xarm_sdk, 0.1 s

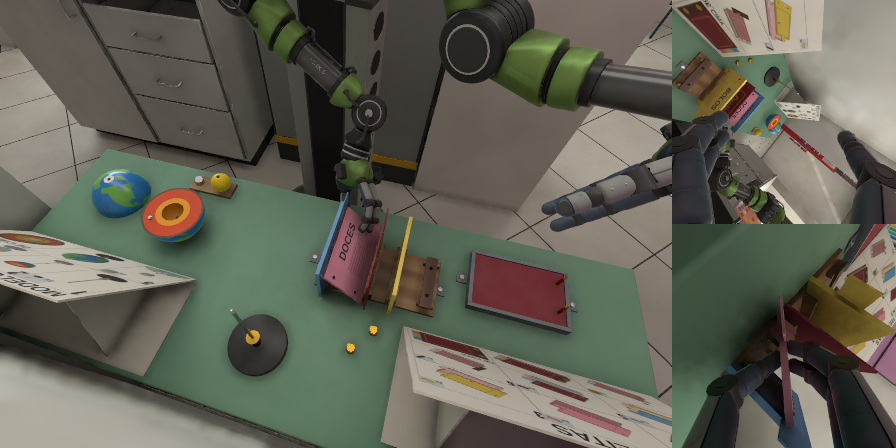R 311 283 47, 76 53 -39, -12 70 70, 1, tips 0 -8 144, 12 9 146, -12 10 146. L 388 538 355, 45 -70 -56, 61 -22 77, 120, tips 0 69 146, 12 -68 147, -12 -68 147. Base. Camera 684 419 653, -49 -26 -83, -45 89 -1
right.set_servo_cartesian([311.5, 283.2, 46.9, 119.1, 36.5, 143.2])
right.set_gripper_position(5)
right.move_thumb(0.0, -8.2, 144.3)
right.move_index(11.5, 9.4, 146.1)
right.move_middle(-11.5, 9.6, 146.1)
left.set_servo_cartesian([387.7, 537.8, 355.2, 125.9, 18.9, 46.3])
left.set_gripper_position(807)
left.move_thumb(0.0, 69.0, 145.5)
left.move_index(11.5, -67.9, 146.7)
left.move_middle(-11.5, -67.9, 146.7)
base.move(0.0, 0.0, 0.0)

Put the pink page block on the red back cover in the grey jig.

right.set_servo_cartesian([308.4, 283.3, 51.9, 121.6, 38.8, 144.8])
right.set_gripper_position(0)
right.move_thumb(0.0, 16.7, 128.5)
right.move_index(11.5, -12.2, 135.6)
right.move_middle(-11.5, -10.6, 136.0)
left.set_servo_cartesian([387.7, 537.9, 355.2, 125.9, 18.9, 46.3])
left.set_gripper_position(811)
left.move_thumb(0.0, 69.7, 145.6)
left.move_index(11.5, -68.1, 146.2)
left.move_middle(-11.5, -68.1, 146.2)
base.move(0.0, -0.1, 0.0)
